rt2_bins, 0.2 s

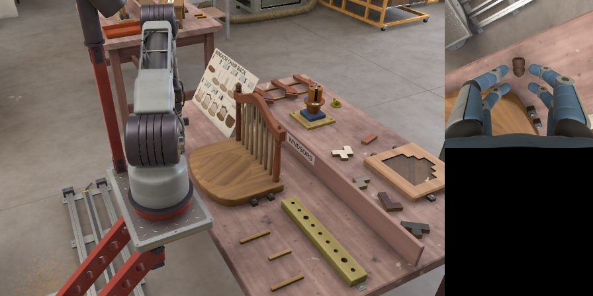R 401 532 48, 2 -1 -100, 35 94 0, 33, tips 19 -25 147, 18 24 147, -18 24 147, -18 -24 147. Base. Camera -4 -823 1012, 34 75 -57, 91 -42 -2

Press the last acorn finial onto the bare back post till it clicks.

0 128 128 118 128 128 128 189 128 128 128 128 127 128 128 128 128 128 128 128 128 128 128
